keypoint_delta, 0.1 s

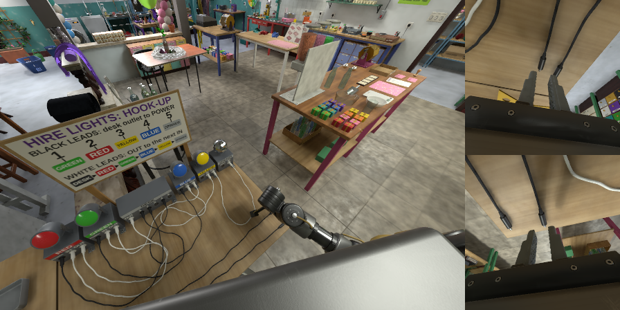R 195 713 290, 28 94 21, -59 0 81, 21. L -382 710 -137, -27 94 -21, 60 0 -80, 21. Base. Camera 769, 0 75 66, 100 0 0

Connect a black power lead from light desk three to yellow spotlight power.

R499518501500500500500500500 L498519502500500500500500500 B500500500
